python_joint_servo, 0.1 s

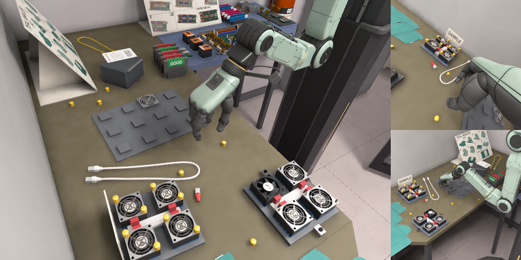R joints -2 -7 124 -3 -80 8, 514 24 95, 0 4 -100, 99 -11 0, 31, tips 19 22 148, 20 91 149, 8 52 89, -13 48 80. Torso joints 745. Base. Camera 889 398 594, -48 -55 -69, -79 61 5
arm.servo_j([-0.031, -0.119, 2.165, -0.055, -1.405, 0.141])
arm.gripper.move(0.031)
arm.move_thumb(0.019, 0.022, 0.148)
arm.move_index(0.020, 0.091, 0.149)
arm.move_middle(0.008, 0.052, 0.089)
arm.move_ring(-0.013, 0.048, 0.080)
torso.move(0.745)
base.move(0.000, 0.000, 0.000)

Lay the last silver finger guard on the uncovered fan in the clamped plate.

arm.servo_j([0.135, -0.107, 2.146, 0.035, -1.395, -0.016])
arm.move_index(0.020, 0.090, 0.150)
arm.move_ring(-0.013, 0.048, 0.079)
